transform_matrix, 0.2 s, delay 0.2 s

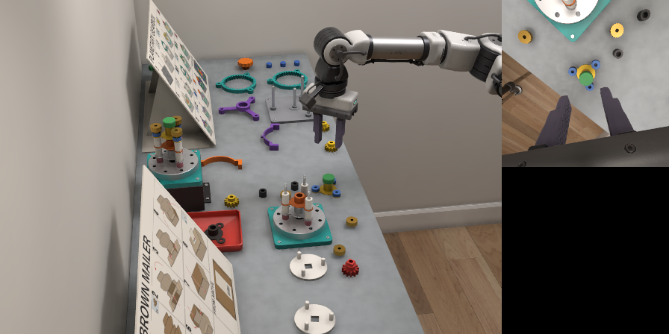R 587 -349 945, 0 0 -100, 82 -57 0, 38. Base. Camera 900 930 1740, -9 -83 -55, -99 12 -3
matrix: 0.567 0.823 0.002 0.587 0.823 -0.567 0.002 -0.349 0.003 0.000 -1.000 0.945; gripper: 0.038
base: 0.000 0.000 0.000

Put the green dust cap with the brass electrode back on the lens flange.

matrix: 0.508 0.861 0.001 0.581 0.861 -0.508 0.002 -0.356 0.002 0.000 -1.000 0.884
